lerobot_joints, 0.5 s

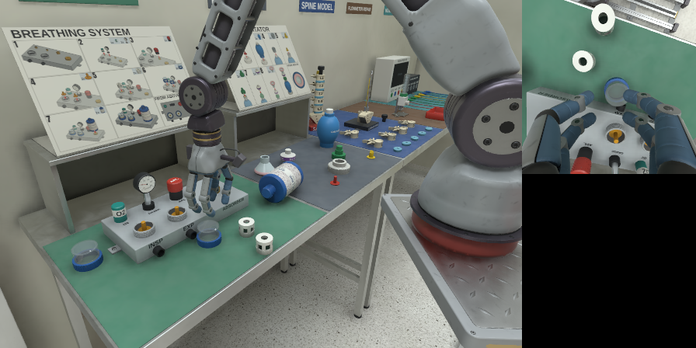R joints 19 37 116 0 27 -86, 697 -159 95, 1 -1 -100, 39 92 0, 41, tips 18 -29 147, 18 28 146, -18 28 146, -18 -28 146. Torso joints 508. Base. Camera 557 488 472, 4 -91 -42, -100 -4 0
{"j1.pos": 18.6, "j2.pos": 36.8, "j3.pos": 115.9, "j4.pos": -0.3, "j5.pos": 26.7, "j6.pos": -85.6, "grip.pos": 32, "thumb_x.pos": 18.4, "thumb_y.pos": -28.5, "thumb_z.pos": 146.5, "index_x.pos": 18.4, "index_y.pos": 28.4, "index_z.pos": 146.5, "middle_x.pos": -18.4, "middle_y.pos": 28.1, "middle_z.pos": 146.1, "ring_x.pos": -18.4, "ring_y.pos": -28.0, "ring_z.pos": 146.0, "t1.pos": 508.3, "forward.pos": 0.0, "left.pos": 0.0, "turn_left.pos": 0.0}

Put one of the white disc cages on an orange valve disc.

{"j1.pos": 23.7, "j2.pos": 36.4, "j3.pos": 126.9, "j4.pos": -1.2, "j5.pos": 16.4, "j6.pos": -92.7, "grip.pos": 33, "thumb_x.pos": 18.4, "thumb_y.pos": -28.8, "thumb_z.pos": 146.4, "index_x.pos": 18.4, "index_y.pos": 28.5, "index_z.pos": 146.4, "middle_x.pos": -18.4, "middle_y.pos": 28.2, "middle_z.pos": 146.0, "ring_x.pos": -18.4, "ring_y.pos": -28.1, "ring_z.pos": 145.9, "t1.pos": 508.3, "forward.pos": 0.0, "left.pos": 0.0, "turn_left.pos": 0.0}
